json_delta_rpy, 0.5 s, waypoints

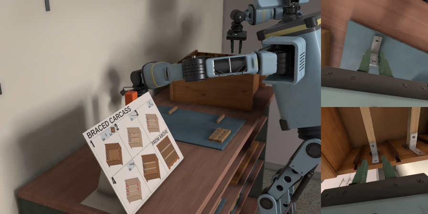R 473 -352 219, 1 -5 -100, 98 19 0, 34. L 613 422 36, 1 1 -100, 25 -97 0, 20. Base. Camera -406 1765 750, 52 -77 -36, -83 -55 -2

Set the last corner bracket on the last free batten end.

{"right": {"position": {"x": 0.1, "y": -0.1, "z": -0.1}}, "left": {"position": {"x": -0.9, "y": -6.6, "z": 21.0}, "rotation": {"roll": 0.0, "pitch": 0.0, "yaw": -1.5}, "grip": 0.00}, "base": {"forward": 0.0, "left": 0.1, "turn_left": 0.0}}
